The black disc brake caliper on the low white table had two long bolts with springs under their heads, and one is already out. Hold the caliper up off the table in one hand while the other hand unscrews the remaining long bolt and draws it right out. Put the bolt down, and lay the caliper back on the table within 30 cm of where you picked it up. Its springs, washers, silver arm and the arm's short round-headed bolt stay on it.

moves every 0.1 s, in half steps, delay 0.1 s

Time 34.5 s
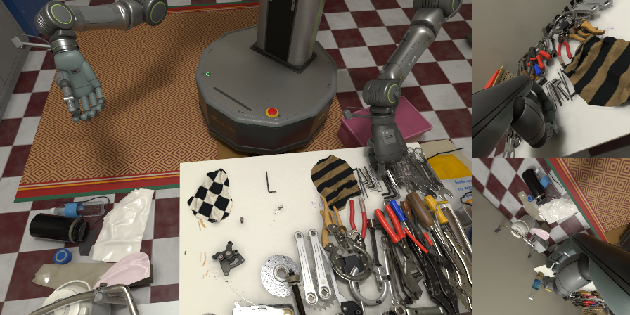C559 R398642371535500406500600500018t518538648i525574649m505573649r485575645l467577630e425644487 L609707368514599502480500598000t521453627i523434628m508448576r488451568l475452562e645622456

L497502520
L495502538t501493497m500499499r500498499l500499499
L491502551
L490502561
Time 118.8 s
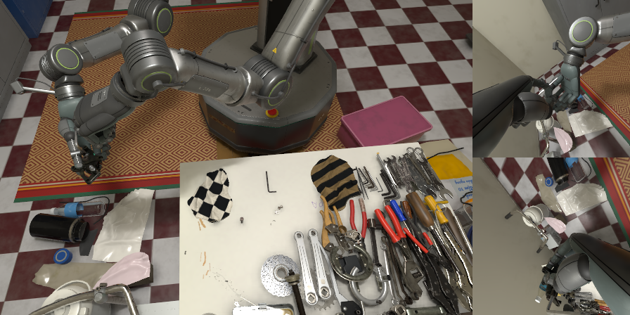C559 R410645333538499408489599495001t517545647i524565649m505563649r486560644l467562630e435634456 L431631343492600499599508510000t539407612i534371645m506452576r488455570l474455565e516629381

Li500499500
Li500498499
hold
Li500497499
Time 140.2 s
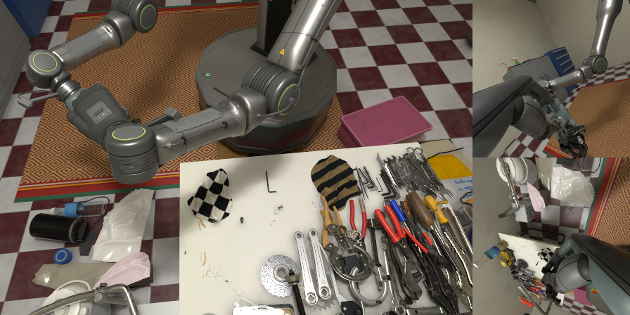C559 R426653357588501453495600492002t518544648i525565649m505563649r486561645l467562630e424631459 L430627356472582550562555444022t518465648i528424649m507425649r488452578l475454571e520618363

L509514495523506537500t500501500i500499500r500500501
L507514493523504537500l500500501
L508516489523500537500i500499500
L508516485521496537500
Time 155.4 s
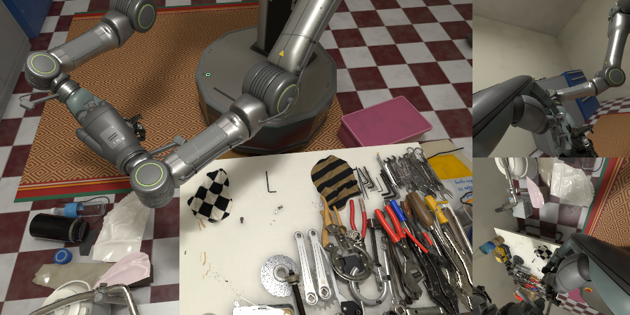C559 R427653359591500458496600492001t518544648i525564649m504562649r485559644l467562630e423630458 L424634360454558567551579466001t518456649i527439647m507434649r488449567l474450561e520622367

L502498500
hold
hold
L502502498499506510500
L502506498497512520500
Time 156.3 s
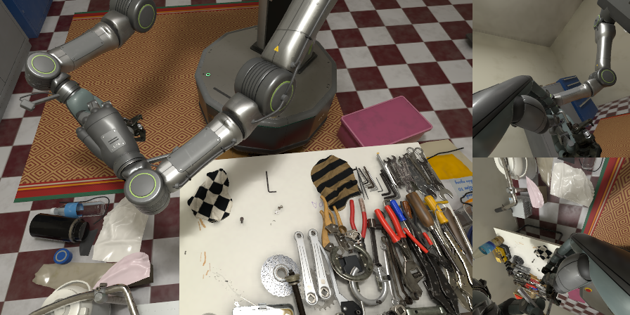C559 R427653359591500458496600493001t517544648i525564649m504563649r485560644l467562630e423630458 L424635360452553570536584460002t519455649i528436648m507435649r488449567l474450561e515616364

Lt499502500i500501499
Lm500498500
Lt500501500i499500500m500498500
Lt500503500i500497500m500496500
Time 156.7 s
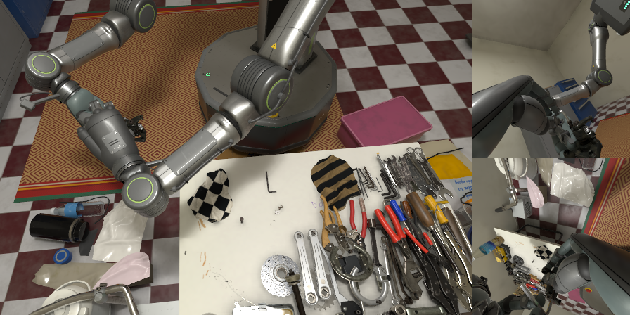C559 R427653359591500458496600492002t517544648i525564649m504563649r485561644l467562630e423630458 L424635360452553570533585459005t519458649i528436648m507433649r488449567l474450561e514615363

Lt499506499i500493500m500495500r500501502l501502502
Lt499504499i500491501r500504504l501503504
Li500495501r500502507l501503504
R502500500 L502500498t500499500m500499500r500501504l500501506
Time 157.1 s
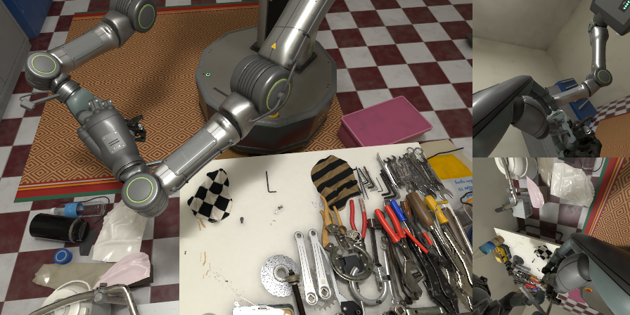C559 R427653359591500458496600492002t517544648i525564649m504563649r485561644l467562630e423630458 L424635360452553570533585459017t518462648i528428648m507428649r488452571l474453564e514614363

L505494493r500500503
L510488483498500500500r500500502l500499503
R498502498 L513480480486500496500r500500502l501500502
R495502495 L511476479473502490500r500500502l501500502
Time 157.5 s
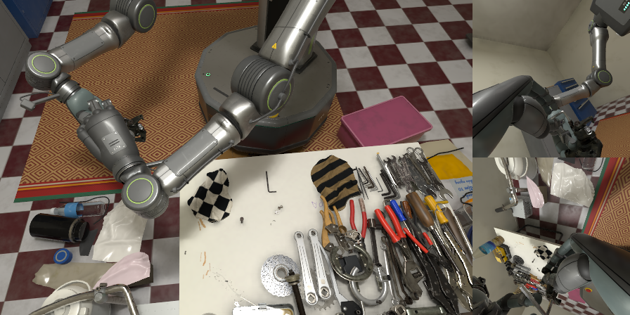C559 R427653359591500458496600492002t517544648i525564649m504563649r485561644l467562630e423630458 L425634358452555569534584457016t518461648i528428649m507428649r488452575l474453569e515614362

R489504492 L500480486466502483500i501499501r500500502
R483506490500502500500 L487486492462502479500r500500503
R476508485500504502500 L474494495461504477500
R470510482 L467498494461504475500
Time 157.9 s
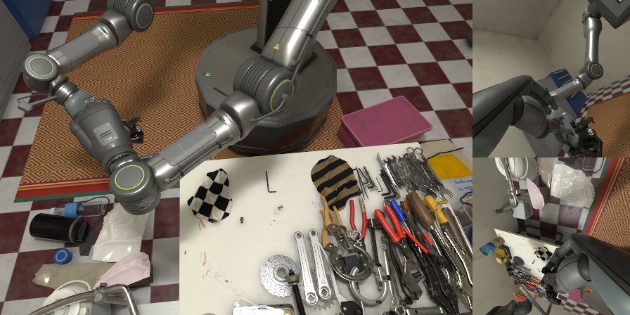C559 R425654358590500457496600492002t517544648i525564649m504563649r485561644l467562630e422629458 L425632355459569559540572444016t518461648i529427650m507428649r488452578l475453571e515614361

R466512479502504502500 L463500491461504475500
R465514477502506502500 L461502491461504475500
R463514477 L459504490461504475500
R461514477502506502500 L457504490461506475500
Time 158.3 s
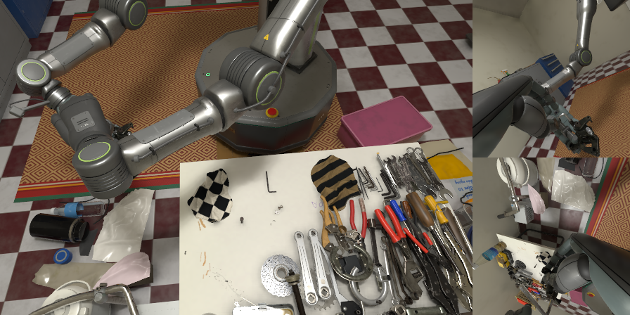C559 R420656355589501455495600493002t517544648i525564649m504563649r485561644l467562630e418625455 L420633354471585544547553429016t518461648i529427650m507427649r488452579l475453571e509607361

R461512477500506502500 L459504492461506475500
R464512479 L460506495459504476500
R468512480500504502500 L464506497459504476500
R474510484502504502500 L467504502459504476500
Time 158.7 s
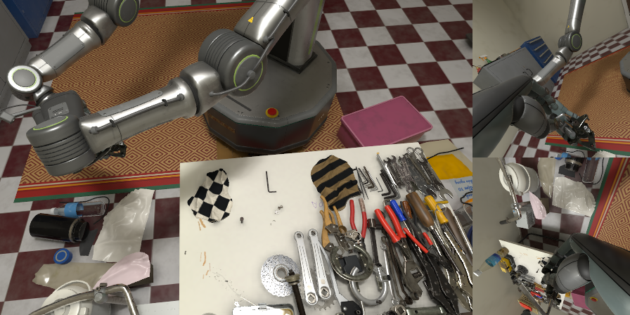C559 R413658351588501453495600493002t517544648i525564649m504563649r485561644l467562630e414619451 L414634351484595526551530419016t518461648i529427650m507427649r488452579l475453571e499598362

R480508487 L475504505459502476500
R485506492t500535483r501496498 L481502508460502479500
R493502495500502500500 L489500507472500484500
hold
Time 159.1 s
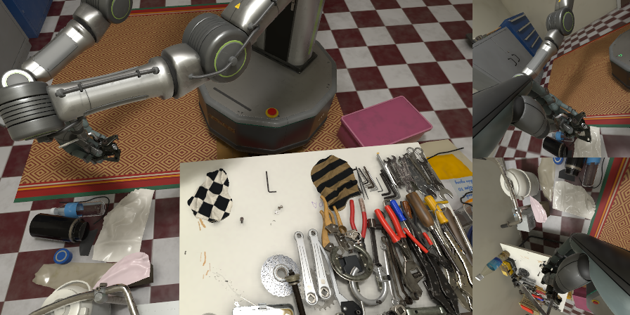C559 R410660349588502452494600493001t517544648i525564649m504563649r485561645l467562630e411614447 L410635351498600503552504415016t518461648i529427650m507427649r488452579l475453571e490592367

R500500498 L500500502
hold
hold
hold
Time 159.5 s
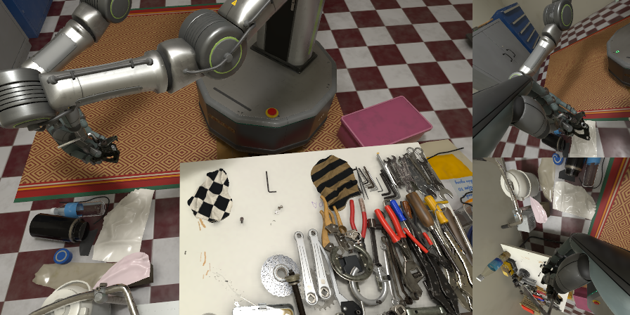C559 R410660349587502452494600493001t517544647i525564649m504563649r485562645l467562630e411614447 L409635351500600500552500415016t518461648i529427650m507427649r488452579l475453571e490592368

L501510504500504500500
L501520506
L501524506500504500500
L504524503
L504522501
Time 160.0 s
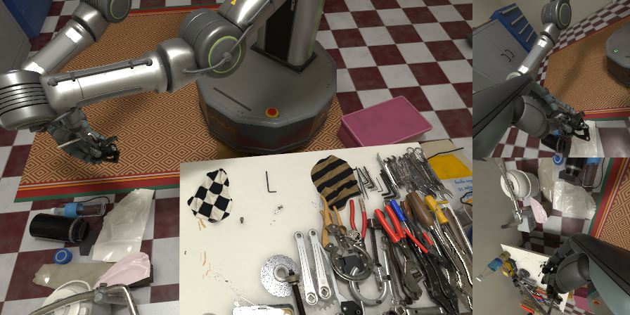C559 R410660348587502452494600493001t517544647i525564649m504563649r485562645l467562630e411614447 L409637352500600501551500414016t518461648i529427650m507427649r488452579l475453571e489592369

L502520500
L502516500
hold
hold
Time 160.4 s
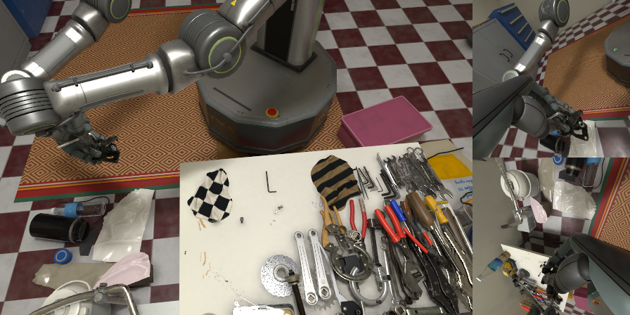C559 R410660348587502452494600493001t517544647i525564649m504563649r485562645l467562630e411614447 L409641352500600501550500414016t518461648i529427650m507427649r488452579l475453571e489593369

hold
hold
Lt500497500i500505500m500503500
Lt500495500i500506500m500505500
Li499507499
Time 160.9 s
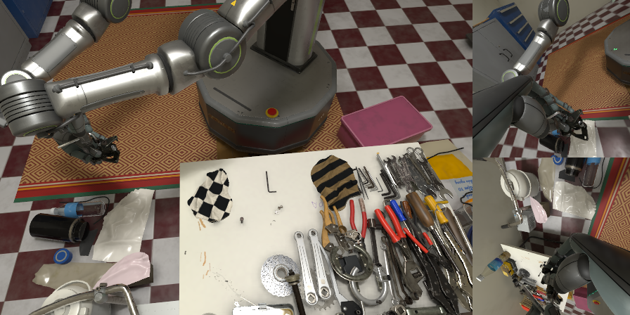C559 R410660348587502452494600493001t517544647i525564649m504563649r485562645l467562630e411614447 L409641352500600500550500414010t518459648i529431650m507430649r488452579l475453571e489593369

Lt500495500i499507499m500505500
Lt500496500i500506500m500505500
Lt500495500i500499500m500505500
Lt500498499i500502499m500500499
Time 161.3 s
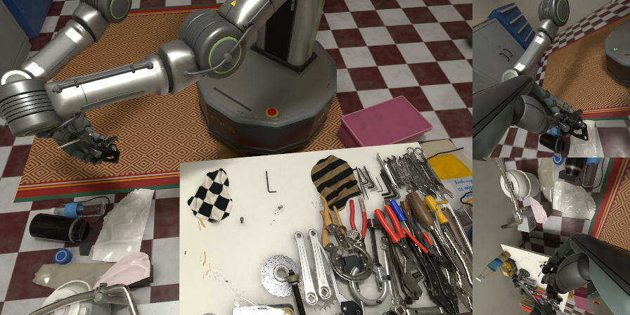C559 R410660348587502452494600493001t517544647i525564649m504563649r485562645l467562630e411614447 L409641352500600501550500414003t518456649i529436650m507435649r488452579l475453571e489593369

L502500500t500493497i499504498m500502498r500500499
Lt501489496i498508498m500505497r500500496l500500497
Lt501486495i498508497m499506497l501500497
Lr500500496l501499497
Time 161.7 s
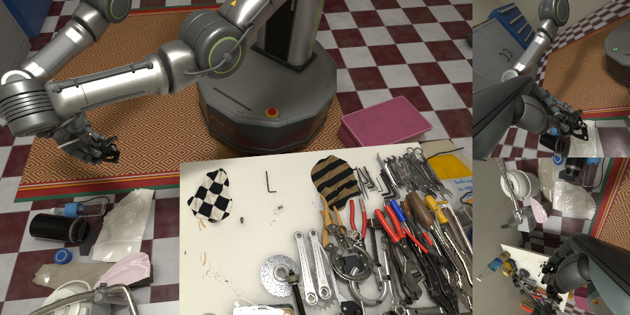C559 R410660348587502452494600493001t517544647i525564649m504563649r485562645l467562630e411614447 L409641352500600501550500414001t518454648i528436649m508435649r488452575l475453568e489593369

Lt501487496r500500497l501499497
Lr500500497
Lr500499497l500500497
Lr500499497
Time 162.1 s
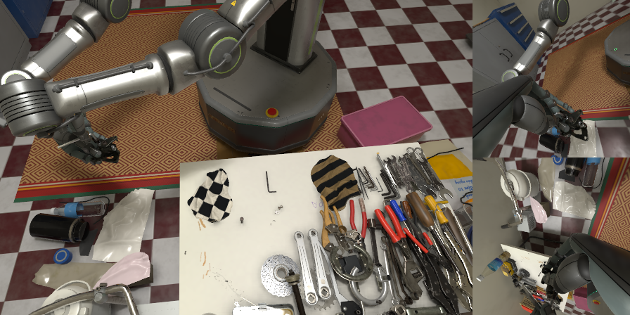C559 R410660348587502452494600493001t517544647i525564649m504563649r485562645l467562630e411614447 L409641352500600501550500414000t518454648i528436649m507435648r489452572l475452565e489593369

Lr500499497l500499497
hold
L502500500498502502500r499499498l500499498
L504498501497502504500
